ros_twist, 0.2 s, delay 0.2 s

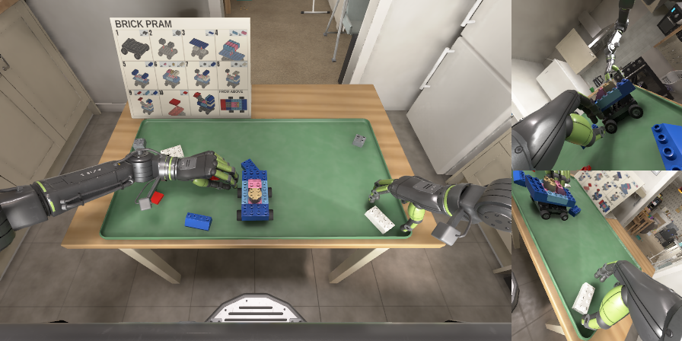R 340 -319 68, -1 1 -100, 86 51 0, 74, tips 15 2 124, 24 92 125, 6 91 125, -10 40 66, -21 39 59. L 428 68 51, 1 -70 -72, -2 72 -70, 12, tips 15 -34 125, 24 -60 125, 6 -60 126, -10 -40 66, -22 -39 59. Base. Head 0 55. Camera 94 -1 594, 57 0 -82, 0 -100 0

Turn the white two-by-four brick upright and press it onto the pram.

right_twist: {linear: {x: 0.011, y: 0.007, z: 0.000}, angular: {x: 0.02, y: -0.04, z: 0.00}}
right_gripper: {position: 0.073}
right_thumb: {thumb_x: 0.000, thumb_y: 0.010, thumb_z: 0.000}
right_index: {index_x: 0.000, index_y: -0.006, index_z: -0.001}
right_middle: {middle_x: 0.000, middle_y: 0.000, middle_z: 0.000}
right_ring: {ring_x: 0.000, ring_y: 0.000, ring_z: 0.000}
right_little: {little_x: 0.000, little_y: 0.000, little_z: 0.000}
left_twist: {linear: {x: 0.000, y: 0.000, z: 0.000}, angular: {x: 0.00, y: 0.00, z: 0.00}}
left_gripper: {position: 0.012}
left_thumb: {thumb_x: 0.000, thumb_y: 0.000, thumb_z: 0.000}
left_index: {index_x: 0.000, index_y: 0.000, index_z: 0.000}
left_middle: {middle_x: 0.000, middle_y: 0.000, middle_z: 0.000}
left_ring: {ring_x: 0.000, ring_y: 0.000, ring_z: 0.000}
left_little: {little_x: 0.000, little_y: 0.000, little_z: 0.000}
cmd_vel: {linear: {x: 0.000, y: 0.000}, angular: {z: 0.00}}
head: {pan: 0.00, tilt: 0.00}
